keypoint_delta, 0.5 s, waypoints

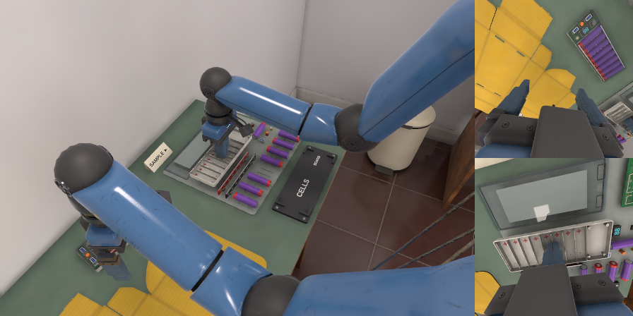R -61 669 633, 0 100 0, 50 0 87, 0. L -220 569 298, 0 100 0, 2 0 100, 94. Camera 717, -2 74 67, 100 3 0

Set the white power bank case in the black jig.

R680500445498500495501500503 L500500500
